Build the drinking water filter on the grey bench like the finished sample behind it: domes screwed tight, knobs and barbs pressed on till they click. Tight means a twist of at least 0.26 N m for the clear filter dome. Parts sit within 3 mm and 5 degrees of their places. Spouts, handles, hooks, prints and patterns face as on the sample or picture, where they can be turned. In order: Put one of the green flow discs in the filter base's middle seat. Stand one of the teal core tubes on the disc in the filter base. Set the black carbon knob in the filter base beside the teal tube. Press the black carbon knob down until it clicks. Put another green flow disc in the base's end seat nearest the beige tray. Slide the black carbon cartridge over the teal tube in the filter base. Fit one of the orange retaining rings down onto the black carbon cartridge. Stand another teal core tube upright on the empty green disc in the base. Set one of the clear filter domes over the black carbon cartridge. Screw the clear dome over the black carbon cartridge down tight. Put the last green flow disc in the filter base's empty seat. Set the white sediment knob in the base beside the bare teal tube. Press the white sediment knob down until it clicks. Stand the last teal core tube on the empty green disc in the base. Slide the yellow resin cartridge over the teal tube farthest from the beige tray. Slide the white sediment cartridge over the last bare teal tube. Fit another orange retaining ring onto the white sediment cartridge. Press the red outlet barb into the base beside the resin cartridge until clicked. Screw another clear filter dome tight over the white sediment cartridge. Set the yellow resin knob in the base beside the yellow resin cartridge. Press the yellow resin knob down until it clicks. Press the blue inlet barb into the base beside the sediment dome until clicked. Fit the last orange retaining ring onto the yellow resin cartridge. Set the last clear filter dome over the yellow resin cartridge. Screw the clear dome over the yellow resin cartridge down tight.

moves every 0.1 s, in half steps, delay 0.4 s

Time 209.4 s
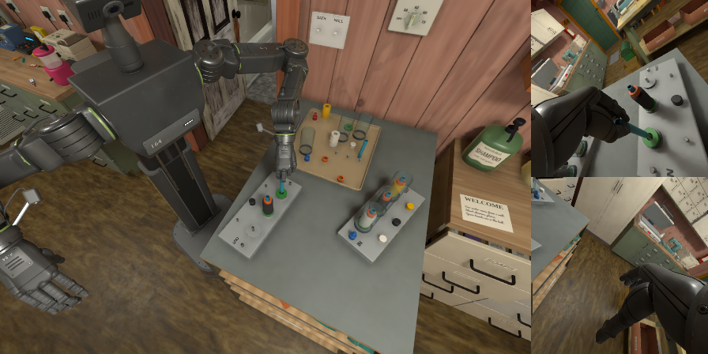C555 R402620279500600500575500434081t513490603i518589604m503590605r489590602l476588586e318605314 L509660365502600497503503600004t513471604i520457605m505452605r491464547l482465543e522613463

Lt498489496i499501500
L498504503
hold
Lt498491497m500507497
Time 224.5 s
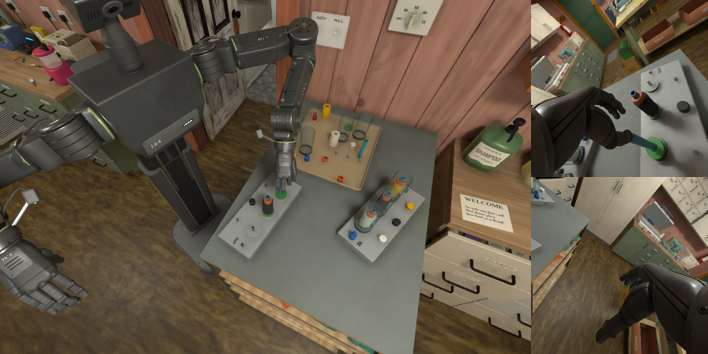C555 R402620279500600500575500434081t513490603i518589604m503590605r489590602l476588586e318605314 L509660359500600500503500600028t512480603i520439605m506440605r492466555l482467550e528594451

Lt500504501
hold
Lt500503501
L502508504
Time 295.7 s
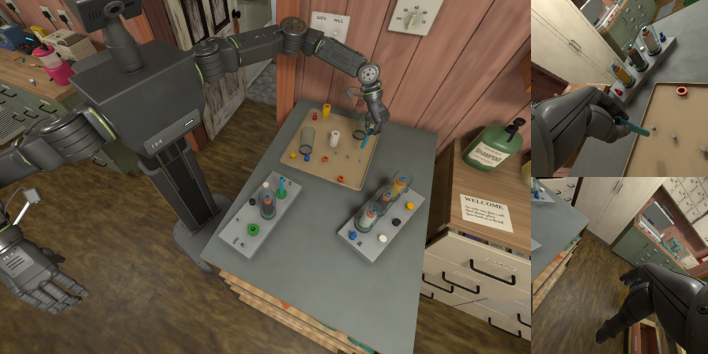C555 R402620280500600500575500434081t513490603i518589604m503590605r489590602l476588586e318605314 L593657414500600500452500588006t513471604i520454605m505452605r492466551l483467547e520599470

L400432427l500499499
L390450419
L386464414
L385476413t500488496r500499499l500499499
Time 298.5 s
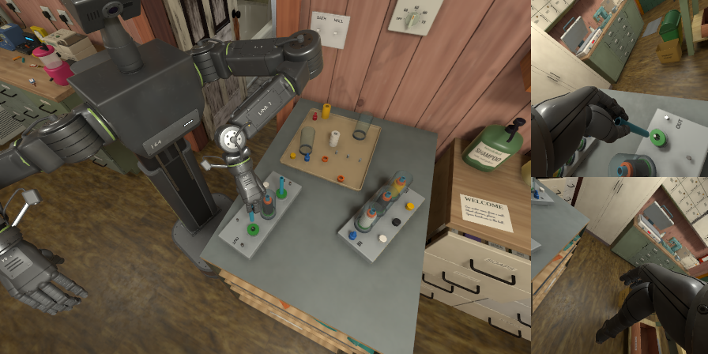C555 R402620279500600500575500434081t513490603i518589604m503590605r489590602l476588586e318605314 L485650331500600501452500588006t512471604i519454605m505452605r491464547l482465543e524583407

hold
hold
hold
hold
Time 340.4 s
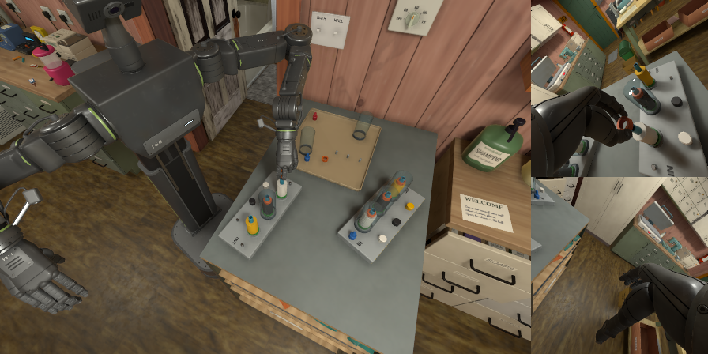C555 R402620279500600500575500434081t513490603i518589604m503590605r489590602l476588586e318605314 L509656366500600500503500600018t513478605i520448605m505447606r492464547l482465543e524601462

L502520501
L499516502
L499514502
L499512502
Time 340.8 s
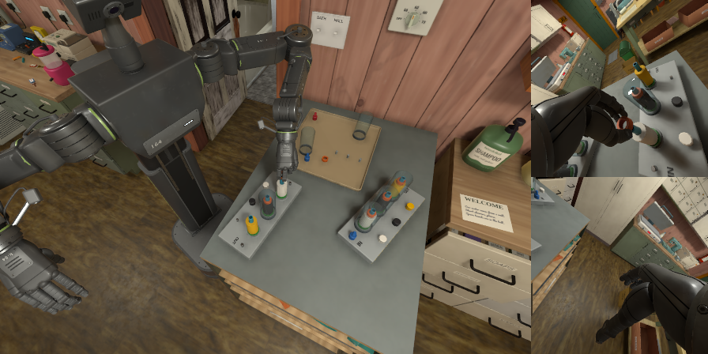C555 R402620279500600500575500434081t513490603i518589604m503590605r489590602l476588586e318605314 L509657365500600500503500600018t513478605i520448605m505447606r492464547l482465543e524602461

L499512502
L499510502
hold
hold
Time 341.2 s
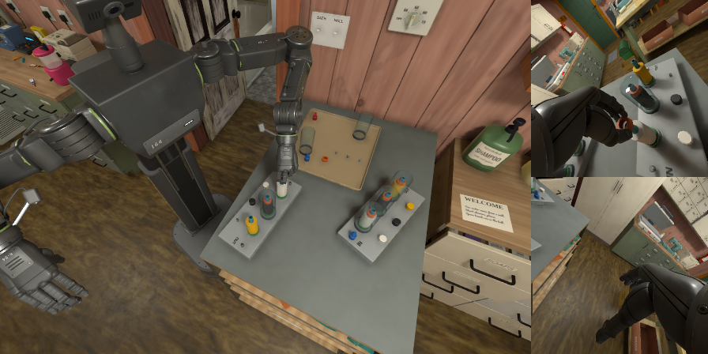C555 R402620279500600500575500434081t513490603i518589604m503590605r489590602l476588586e318605314 L510660365500600500503500600018t513478605i520448605m505447606r492464547l482465543e525603461

hold
hold
L499510502t502482494i498508497m499510495
L499518502t502481494m499511495
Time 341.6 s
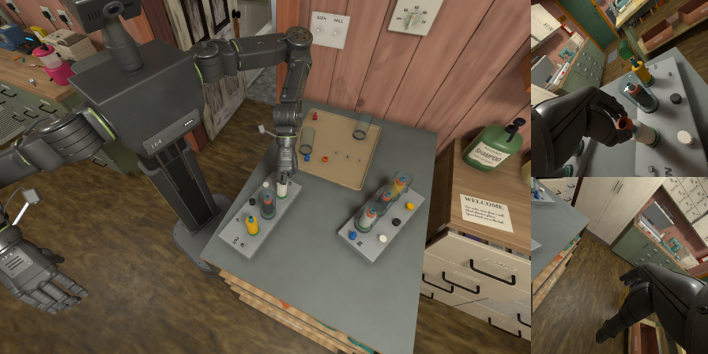C555 R402620279500600500575500434081t513490603i518589604m503590605r489590602l476588586e318605314 L510661365500600500503500600018t513478605i520448605m505448606r492464547l482465543e525603461

L499524502
L499526502m500510496
L499528502
L499528502
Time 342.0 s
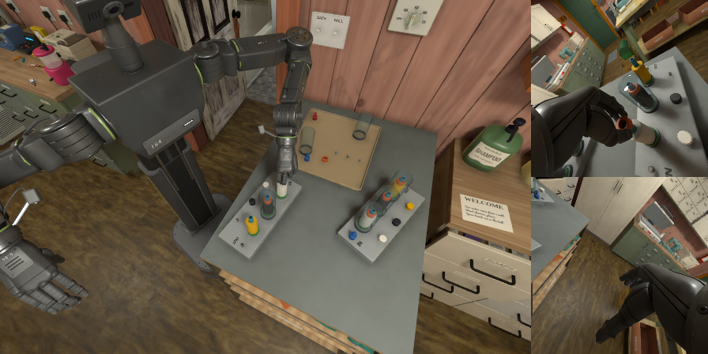C555 R402620279500600500575500434081t513490603i518589604m503590605r489590602l476588586e318605314 L510662365500600500503500600017t513478605i520449605m505448605r492464547l482465543e525603461

L501522503
L501516503
hold
hold
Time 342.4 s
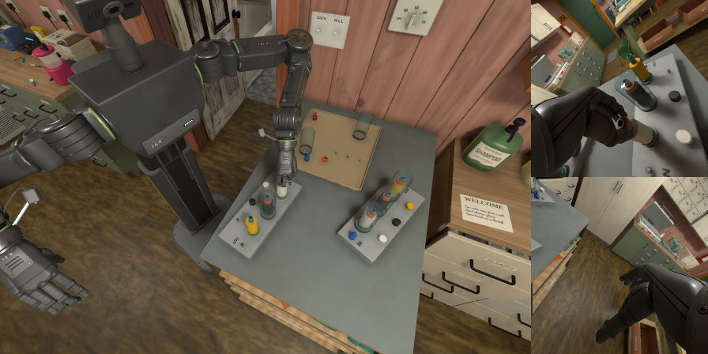C555 R402620279500600500575500434081t513490603i518589604m503590605r489590602l476588586e318605314 L509665365500600500503500600017t513478605i520449605m505448605r492464547l482465543e525605460

hold
L499502502t500485496i499506498m500507497
L499500502t500495499i500502499m500502499
L499498502t500501500i500499500m500499500
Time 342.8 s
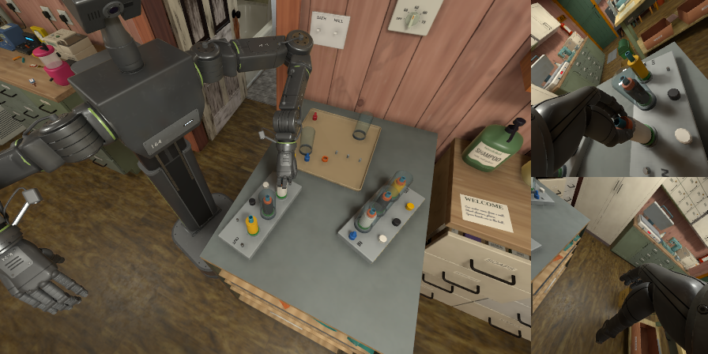C555 R402620279500600500575500434081t513490603i518589604m503590605r489590602l476588586e318605314 L510667365500600500503500600017t514478605i520449605m505448605r492464547l482465543e525606460

L499496502t500501500i500499500m500499500
L500478504t500501500i500498500m500498500
L503456511500496500500t500502500i500498500m500498500
L512434538500492500500t500505500i500493500m500493500r500500501l500500501
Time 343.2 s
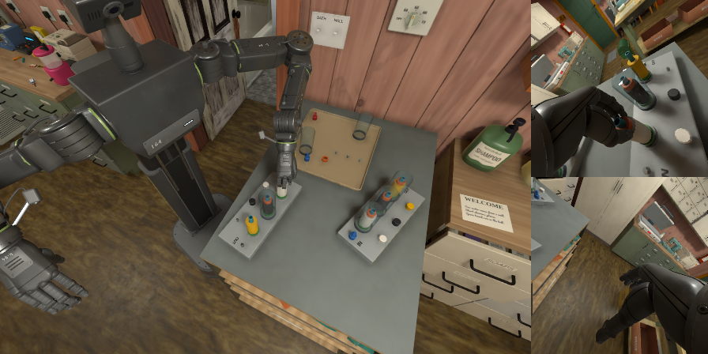C555 R402620279500600500575500434081t513490603i518589604m503590605r489590602l476588586e318605314 L510667365500600500503500600019t513479605i520448605m505448605r492464547l482465543e525606460

L525426567500488500500t500506500i500490500m500490500r500502503l501502502
L537440600500486500500t499504500r500501505l500502504
L546460620500486500500t499501500r500501503l500501503
L551484632500484500500r500500502l500500502
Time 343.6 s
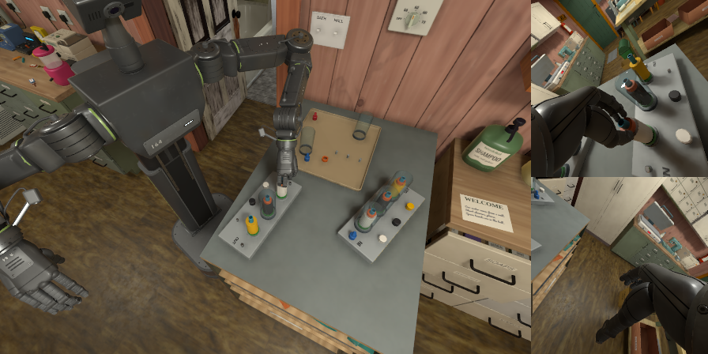C555 R402620279500600500575500434081t513490603i518589604m503590605r489590602l476588586e318605314 L510663366500600500502500600023t514482605i520446605m505445605r492464547l482465543e525605460

L553498636500484500500r500500502l500500501
L552508637502484501500l500500501
Re500502500 L552514637502484501500l500500501e393498590
L550518636502484501500r500500502l500500501
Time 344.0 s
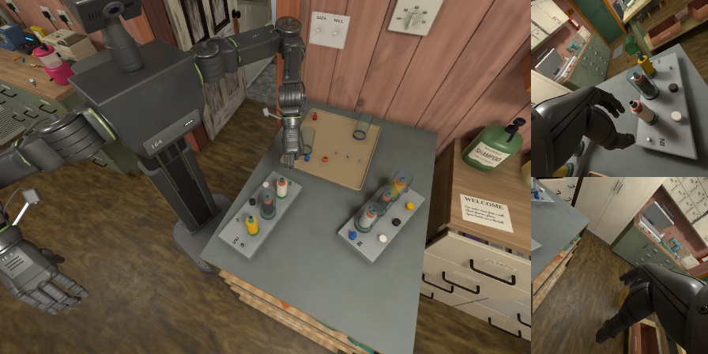C555 R402620280500600500575500434081t513490603i518589604m503590605r489590602l476588586e318605314 L516654381500600500494500600037t513486605i520437605m505436605r492466551l482467546e517601476

L551518635501482498500l500500501
L551518635501484498500r500500502l501500502
L553518636501484498500e418500539
L553518636502484501500e426506532
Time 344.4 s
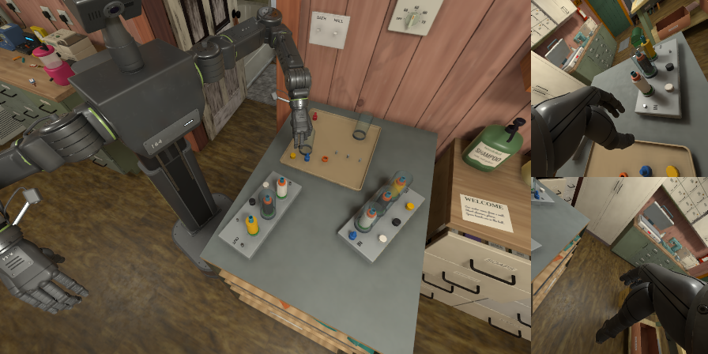C555 R402620280500600500575500434081t513490603i518589604m503590605r489590602l476588586e318605314 L524655403500600500485500599037t513486605i520436605m505436605r492466553l482467548e500599493

L553518636502484501500l500500501e439512523
L554518634500484500500
L552520633501484498500
L552522633501482498500
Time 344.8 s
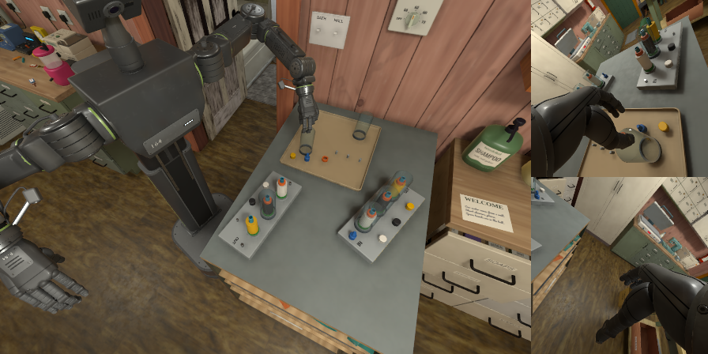C555 R402620280500600500575500434081t513490603i518589604m503590605r489590602l476588586e318605314 L533658424500600499476501597037t513486605i520436605m505436605r492466555l483467549e485599502

L551526632503482499500
L552536630503482499500
L549548624503484499500
L544568609502484501500
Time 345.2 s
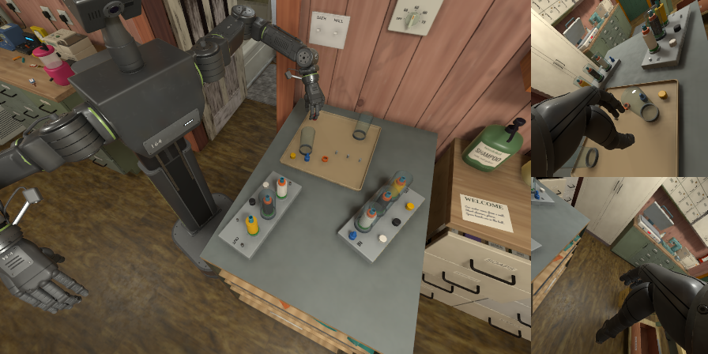C555 R402620280500600500575500434081t513490603i518589604m503590605r489590602l476588586e318605314 L541661446500600499468501595037t513486605i520436605m505436605r492466556l482467550e476601506

L534582589502486501500e522536490
L524584560503488499500
L513574532
L504548512
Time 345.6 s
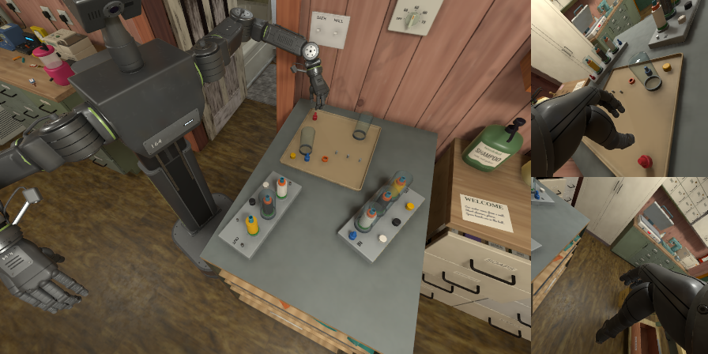C555 R402620280500600500575500434081t513490603i518589604m503590605r489590602l476588586e318605314 L549668466500600499459501591037t513486605i520436605m505436605r492466556l482467550e474603506

L501524503501498498500
hold
hold
hold
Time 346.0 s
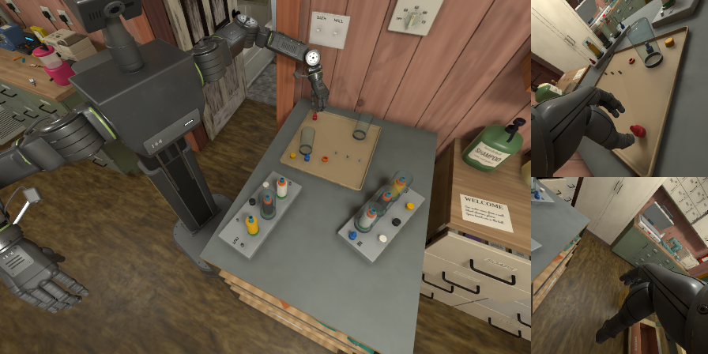C555 R402620280500600500575500434081t513490603i518589604m503590605r489590602l476588586e318606314 L553680476500600499453500588037t513486605i520436605m505436605r492466556l482467550e477609505

hold
hold
hold
L499500497
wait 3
L499510497t500496500i500502500m500503500
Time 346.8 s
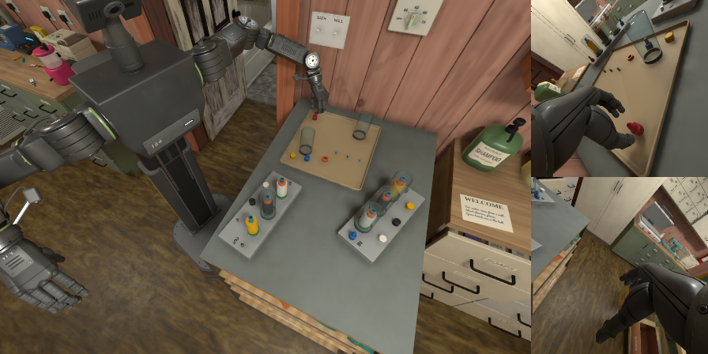C555 R402620280500600500575500434081t513490603i518589604m503590605r489590602l476588586e318606314 L553682476500600500453500588037t513486605i520436605m505436605r492466556l482467550e478610505

L499520497t500494500i500504500m500505500
L498528499t500494500i500504500m500505500
L500528500t500494500i500504501m500505500
L500526500t500495500i500504501m500505500
L500522500t500495500i500505500m500505500
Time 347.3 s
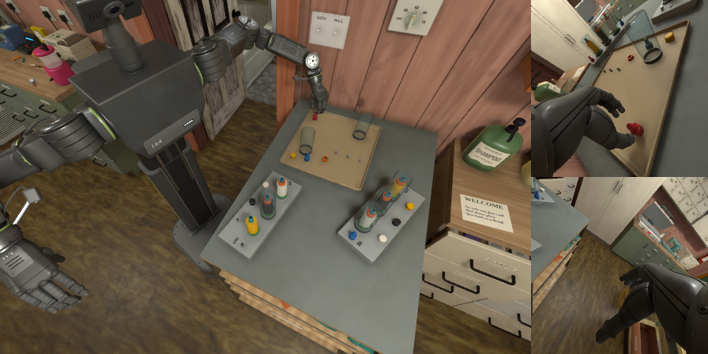C555 R402620280500600500575500434081t513490603i518589604m503590605r489590602l476588586e318606314 L554683476500600500453500588036t513485605i520437605m505436605r492466556l482467550e478610505

Lt500495500i500507500m500505500
Lt500495500i500507500m500505500
Lt500494500i500506500m500505500
Lt500494500i500507500m500505500
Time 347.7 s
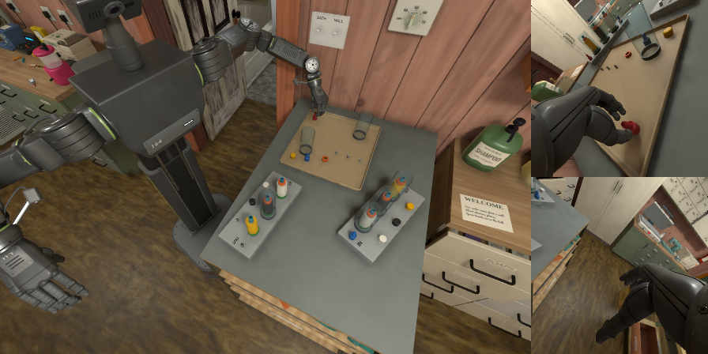C555 R402620280500600500575500434081t513490603i518589604m503590605r489590602l476588586e318606314 L554687476500600500453500588023t513478605i520442606m505443605r492466556l482467550e479612504

Lt500494500i500507500m500505500
Lt500499499i500507499m500501499
Lt500494497i499503498m500502498
Lt501488496i498503498m500504498r500500498l500500498
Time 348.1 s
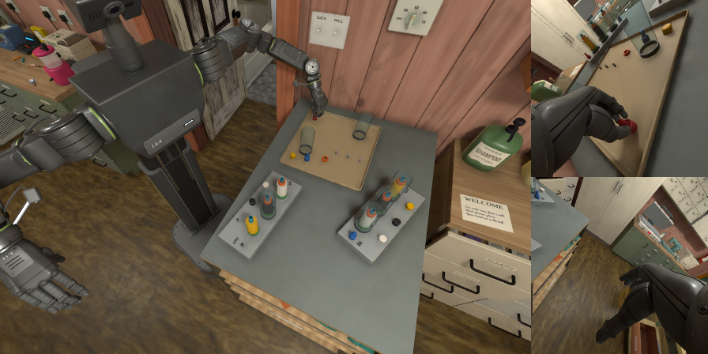C555 R402620280500600500575500434081t513490603i518589604m503590605r489590602l476588586e318606314 L554689476500600500453500588010t513472605i520450606m505449605r492466556l482467550e480612503

Lt501486495i499503498m500505498
Lt501490497r500500497
L500486500i499505498l501500498
L498460499r500500498
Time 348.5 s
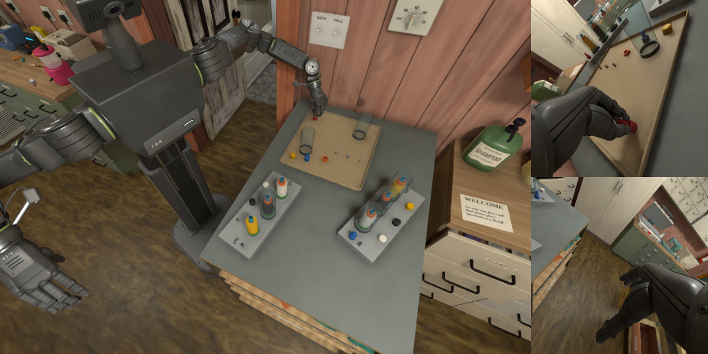C555 R402620280500600500575500434081t513490603i518589604m503590605r489590602l476588586e318606314 L554689476500600500453500588006t513471605i521455606m505451605r492466556l482467550e480612503

L498424499t501491497r500500498l501500498
L498390499r499500498l500500498
L498368499t501490497i499505498m500506497r499500498
L498356499t501489496i498506498m500507497r500500498l500500498
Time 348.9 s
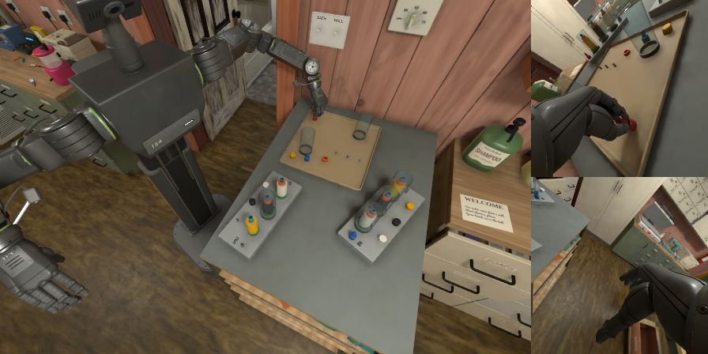C555 R402620280500600500575500434081t513490603i518589604m503590605r489590602l476588586e318606314 L554689476500600500453500588004t513469604i521453606m505451605r492466553l482467548e480612504

L491364485500508500500t501488496r500499498
L478384456500520500500r500499498l500499498
L461416422500534500500
L447450395499542502500r500499499
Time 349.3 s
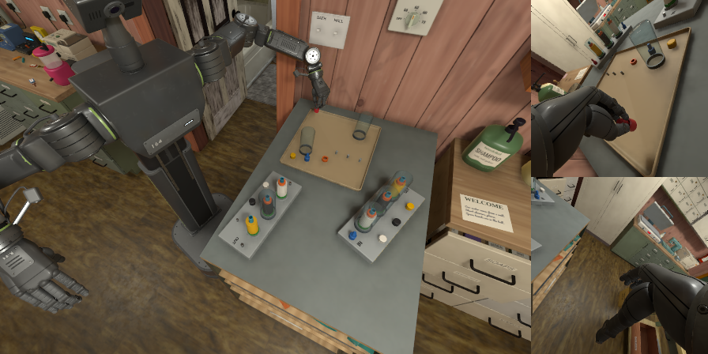C555 R402620280500600500575500434081t513490603i518589604m503590605r489590602l476588586e318606313 L554674476500600500453500588004t513469604i520453605m505451605r492466550l482467546e476607506

L439474378499548502500
L434488370499550502500
L433494368499550502500e529502492
L433494368499550502500e541504487
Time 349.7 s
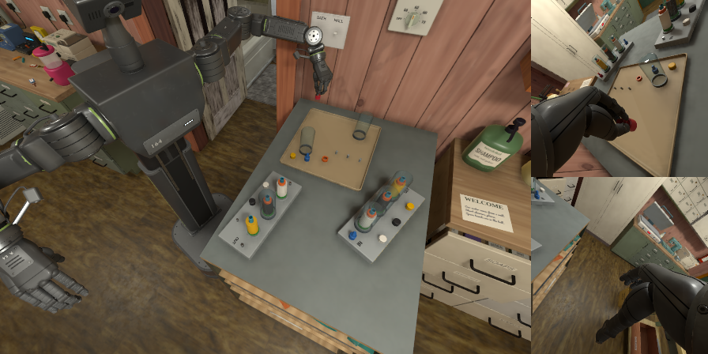C555 R402620280500600500575500434081t513490603i518589604m503590605r489590602l476588586e318606313 L551655470501600500460500592004t513469604i520453606m505451605r492465548l482466543e472602507

L433496368499550502500e550502484
L432496367499550502500e560498478
L432496367497550501500e574498468
L433494365497550501500e583498460
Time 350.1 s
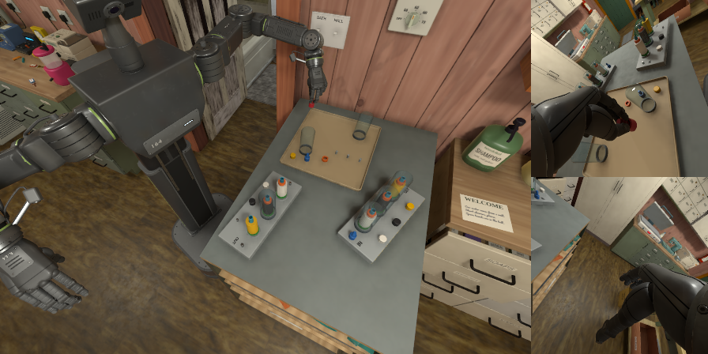C555 R402620280500600500575500434081t513490603i518589604m503590605r489590602l476588586e318606313 L541651451500600501485500599004t513469604i520453606m505451605r492465548l482466543e475600506

L432494367497550501500e592500449
L432494367499550502500
L432496367500550500500
L433496368498550499500
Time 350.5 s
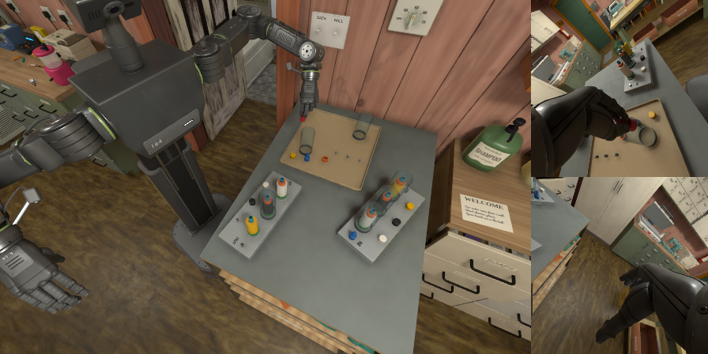C555 R402620280500600500575500434081t513490603i518589604m503590605r489590602l476588586e318605314 L531651430500600501513499599004t513469604i520453606m505451605r492465548l482466543e484600503

L432496367497550501500
L431496368497550501500
L431496368499550502500e601496365
L431494368499550502500e593494353
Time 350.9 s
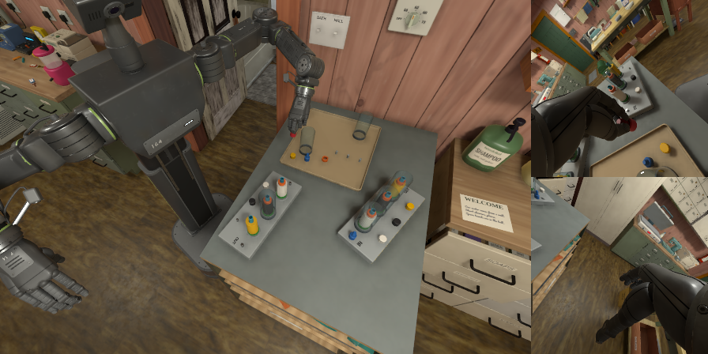C555 R402620280500600500575500434081t513490603i518589604m503590605r489590602l476588586e318606313 L521650408500600501539499592004t513469604i520453606m505451605r492465548l482466543e499600494

L433494368497550501500e579492340
L431494368498550499500e563492332
L431494368498550499500e548494326
L431494368498550499500e533500321
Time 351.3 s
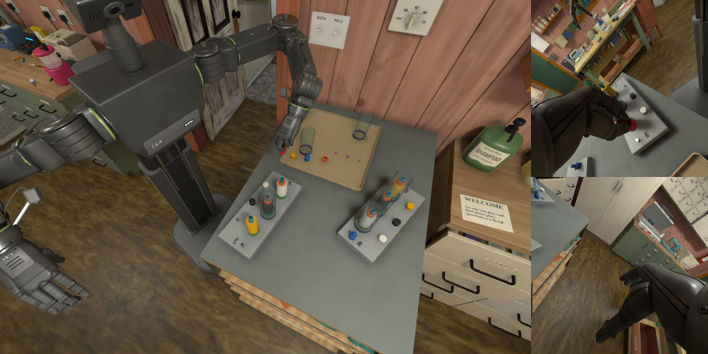C555 R402620280500600500575500434081t513490603i518589604m503590605r489590602l476588586e318606313 L510650387500600501563499578004t513469604i520453606m505451605r492465548l482466543e517600476

L432494369497550501500e516502320
L431494368497550501500e498504320
L432496369497550501500e482502322
L431496368498550499500
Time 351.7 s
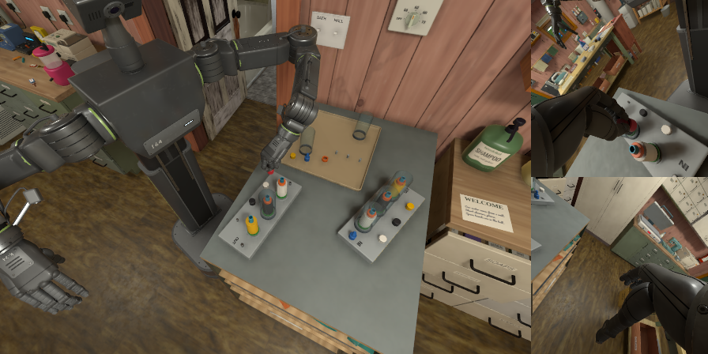C555 R402620279500600500575500434081t513490603i518589604m503590605r489590602l476588586e318605314 L500649366500600501582499558004t513469604i520453606m505451605r492465548l482466543e528598450

L431500371498548499500
L432510374498550499500e430498328
L442536392497544501500e426494353
L458572423497534501500e435508392
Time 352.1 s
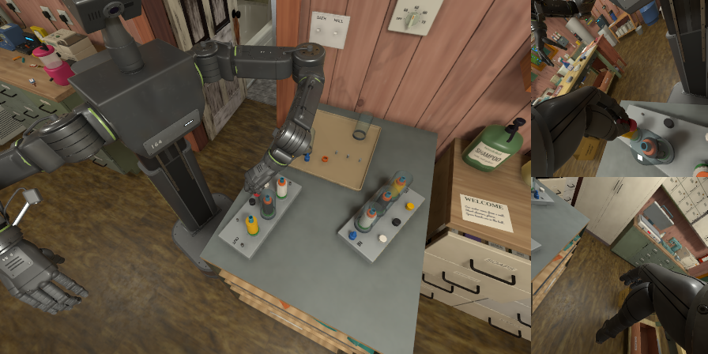C555 R402620279500600500575500434081t513490603i518589604m503590605r489590602l476588586e318605314 L489648345500600501594500533004t513469604i520453606m505451605r492465548l482466543e529599421

L477604458498520499500e451538427
L492624483498510499500i499506498m499508496r500499499l500499500e467560461
L498620496e476564478
L499602502e482556487
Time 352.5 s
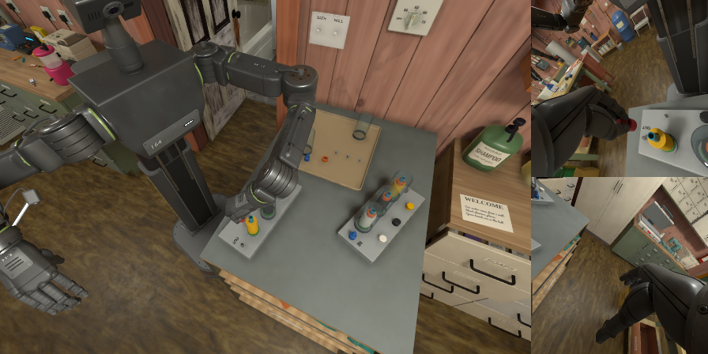C555 R402620279500600500575500434081t513490603i518589604m503590605r489590602l476588586e318605314 L479650324500600501600500506004t513469604i520453606m505451605r492465548l482466543e520599394

L499570502
L499538502
hold
hold
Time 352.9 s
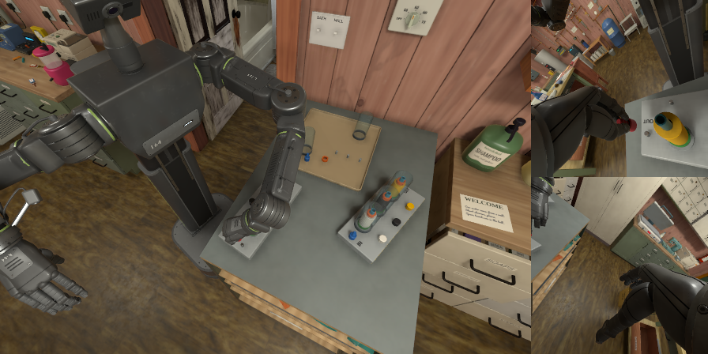C555 R402620279500600500575500434081t513490603i518589604m503590605r489590602l476588586e318605314 L476668318499600501600501497004t513469604i520453606m505451605r492464547l482465543e513607385

hold
hold
hold
hold
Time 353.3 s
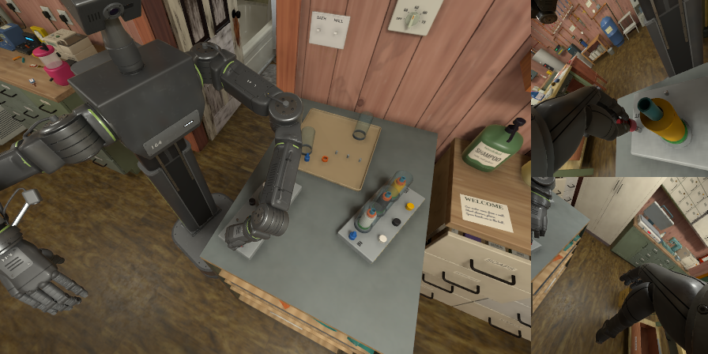C555 R402620279500600500575500434081t513490603i518589604m503590605r489590602l476588586e318606314 L476677318500600501600500497004t513468604i520453606m504451605r492464547l482465543e512612384

L501498506
hold
hold
L500498504
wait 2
L500500504493500493500
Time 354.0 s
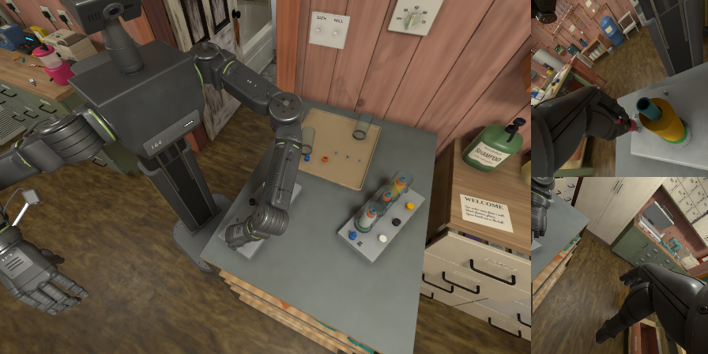C555 R402620279500600500575500434081t513490603i518589604m503590605r489590602l476588586e318606314 L476677318500600500600500497004t513468604i520453606m504451605r492464547l482465543e512611384

L500502507488500485500
L500504507488500485500
L501506506
L500506504
L499508502
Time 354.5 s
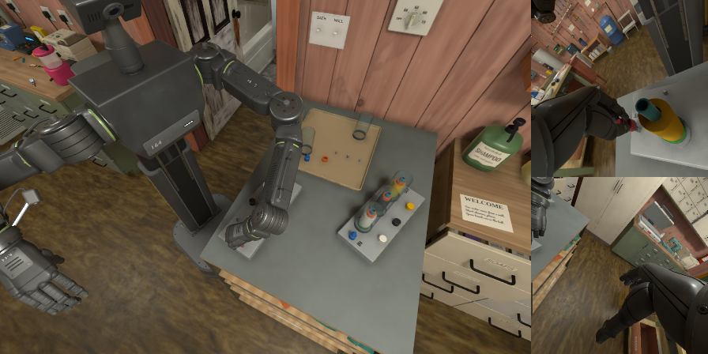C555 R402620279500600500575500434081t513490603i518589604m503590605r489590602l476588586e318606314 L476677318501600499600498497004t513468604i520453606m504451605r492464547l482465543e512611385

L499512502t500489496
L499518502
L500514504
hold
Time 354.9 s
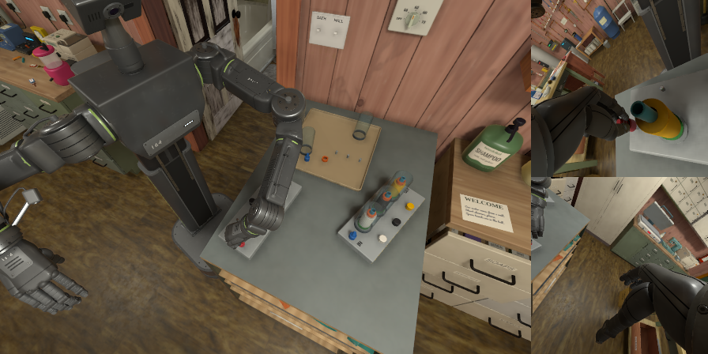C555 R402620279500600500575500434081t513490603i518589604m503590605r489590602l476588586e318606314 L477678319507600495600493498004t513468604i520453606m504451605r492464547l482465543e514610386

L501502503
hold
hold
hold
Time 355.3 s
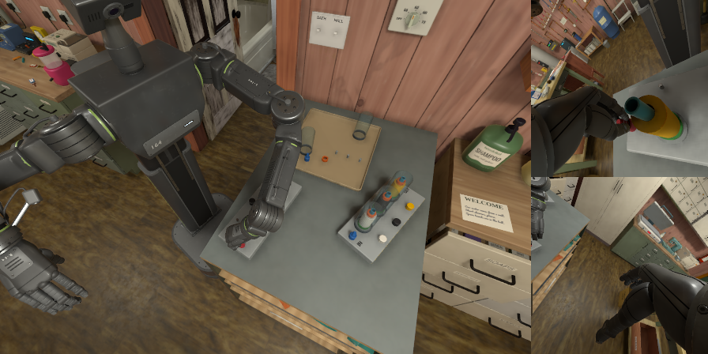C555 R402620279500600500575500434081t513490603i518589604m503590605r489590602l476588586e318606314 L476680319507600495600493497003t513469604i520453606m504452605r492464547l482465543e513611386

L500510504
L501520503
L503528502
L506528501
L508524502
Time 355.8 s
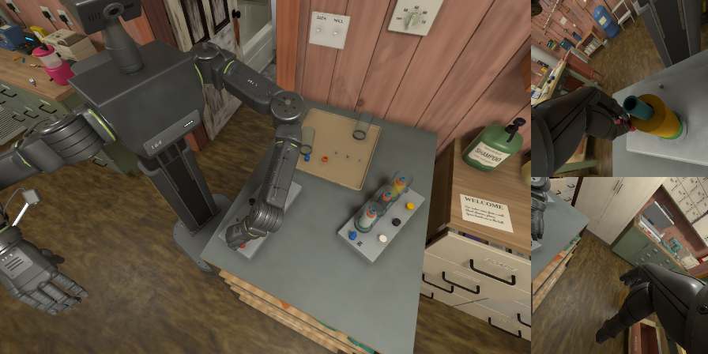C555 R402620279500600500575500434081t513490603i518589604m503590605r489590602l476588586e318606314 L477681319507600495600493498003t513469604i520453606m504452605r492464547l482465543e513612386

Lt501487496i499505498m501505498
hold
hold
hold
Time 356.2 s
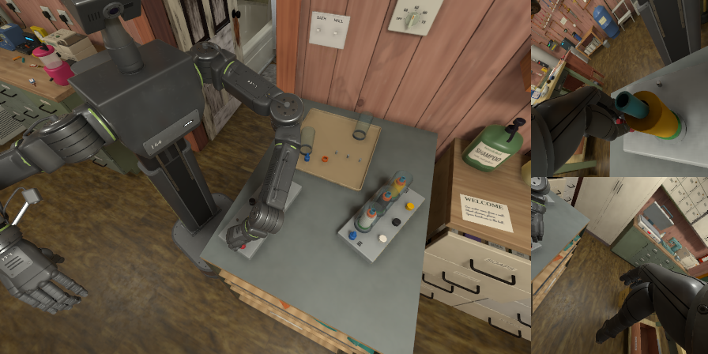C555 R402620280500600500575500434081t513490603i518589604m503590605r489590602l476588586e318606314 L476683319506600495600493497003t513469604i520455605m504452605r492464547l482465543e513614386

hold
L503510499t500493498i499502499m500503499e498492496
L497500501t500501500i500501500m500501500e499488494
L497498501i500499500m500499500
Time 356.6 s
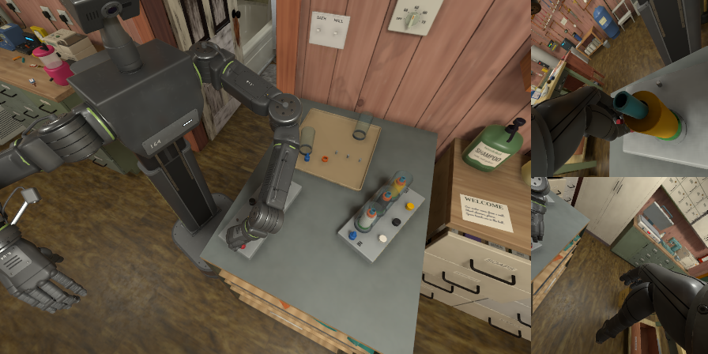C555 R401620280500600500575500434081t513490603i518589604m503590605r489590602l476588586e318606313 L476683319506600495600494497004t513470605i520455604m505452605r492464547l482465543e512614385

L497494501t500501500i500498500m500498500
L499476502t500502500i500497500m500497500
L498452503t500503500i500497500m500497500
L500414504500496500500t500508499i500491500m500492500r500502502l500500501
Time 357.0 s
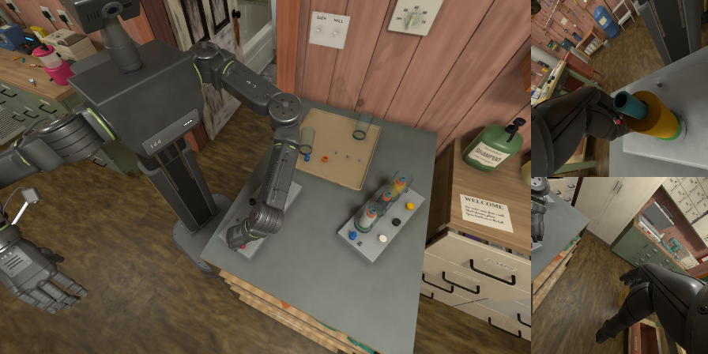C555 R402620280500600500575500434081t513490603i518589604m503590605r489590602l476588586e318606313 L476683319506600495600494498005t513471605i520455604m505452605r492464547l482465543e512613385

L504388509500488500500t500512499i500484500m500487500r500502503l500502504e523434519
L511374521502476501500t500515500i500481501m500483501r500502506l500501503e534422540
L523378540502464501500t500517500i499482501m500482500e542416561
Re500496500 L536394564501456503500t500518500i499483500m500482500r500501503l501501503
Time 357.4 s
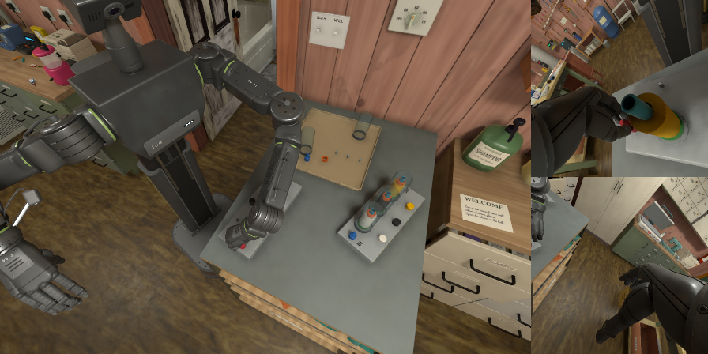C555 R402620279500600500575500434081t513490603i518589604m503590605r489590602l476588586e318606314 L476680319507600495600493498010t513473605i521452604m505449605r492464547l482465543e513611385

L547414585501452503500t500515500i500486500m500486500r500500502
L555436602502450504500i500491500m500492500r500500502
L562454613502450504500l500500501
L566472618502450504500l500500501
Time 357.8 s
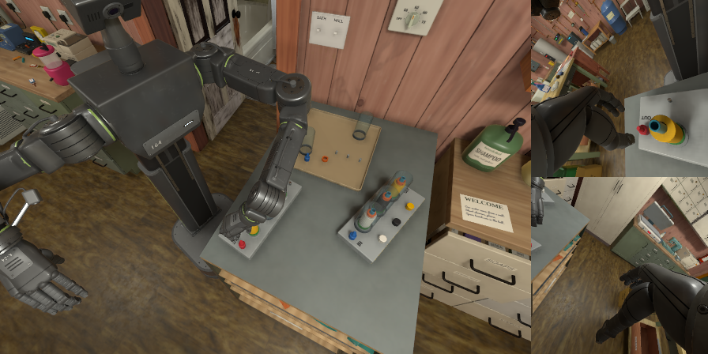C555 R402620279500600500575500434081t513490603i518589604m503590605r489590602l476588586e318606314 L478662321507600496599493508045t513489605i520432605m505431606r492466552l482466546e518600391

L568482619502450504500e521482656
L568494619501450503500e509490658
L568500622501450503500e496500659
L568506622501450503500e485514662
